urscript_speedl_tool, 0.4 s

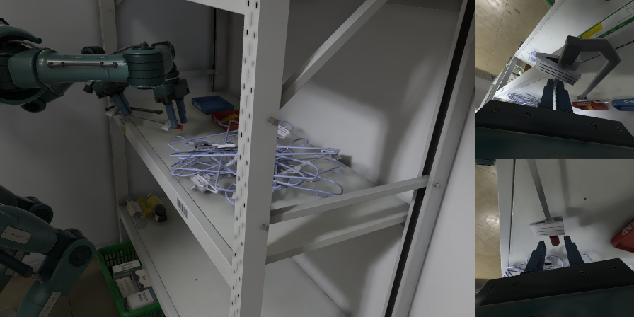R -161 443 1200, 23 97 -11, 48 -1 88, 36. L -345 453 1303, 54 79 -30, 48 0 88, 7. Base. Camera 507, 2 42 91, 100 -5 0

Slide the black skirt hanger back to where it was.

speedl(in_tool([-0.048, -0.062, -0.133, 0.00, 0.00, 0.00]), a=5) # right
rq_move(171) # right
speedl(in_tool([-0.049, 0.012, 0.053, 0.30, 0.01, 0.37]), a=5) # left
rq_move(255) # left
set_base([0.000, 0.000, 0.000])
